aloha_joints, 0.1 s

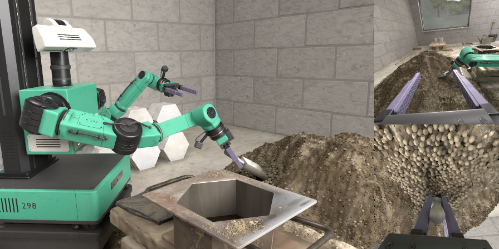R joints 69 -8 -66 51 37 -69 44, 657 73 240, 52 17 -84, -20 98 7, 21. L joints -17 51 57 124 112 -66 152, 453 340 473, 77 -61 -17, -62 -79 0, 80. Torso joints 55. Camera 580 -1072 633, -9 97 -21, 100 9 -3
[-0.289, 0.896, 0.994, 2.158, 1.954, -1.152, 2.654, 1.00, 1.201, -0.134, -1.144, 0.882, 0.651, -1.198, 0.772, 0.27, 0.055]

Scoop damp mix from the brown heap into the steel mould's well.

[-0.288, 0.897, 0.994, 2.158, 1.954, -1.151, 2.654, 1.00, 1.193, -0.125, -1.143, 0.901, 0.646, -1.206, 0.778, 0.00, 0.055]
